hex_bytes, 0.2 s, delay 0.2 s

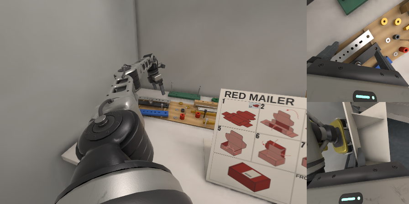R 225 230 -140, -54 81 20, 83 49 25, 3. L 38 303 719, 30 95 11, 42 -3 -91, 110. Base. Head 74 29. Camera 404, 0 48 88, 100 0 0

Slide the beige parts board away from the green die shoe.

800800800800800800FFF6E27E77D581B706681000800800800800800
